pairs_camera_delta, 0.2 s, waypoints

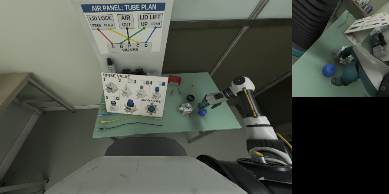R 414 74 663, 0 56 83, -100 5 -3, 73, tips 15 3 124, 24 90 126, 6 90 125, -10 40 66, -21 39 60. Base. Camera 1533, 0 -56 -83

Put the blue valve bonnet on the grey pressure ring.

position x=+4 y=+8 z=+9 rotation rx=-0.1 ry=+0.3 rz=-0.2 grip=+1 thumb thumb_x=+0 thumb_y=+0 thumb_z=+0 index index_x=+0 index_y=+0 index_z=+0 middle middle_x=+0 middle_y=+0 middle_z=+0 ring ring_x=+0 ring_y=+0 ring_z=+0 little little_x=+0 little_y=+0 little_z=+0 | base forward=+0 left=+0 turn_left=+0.0
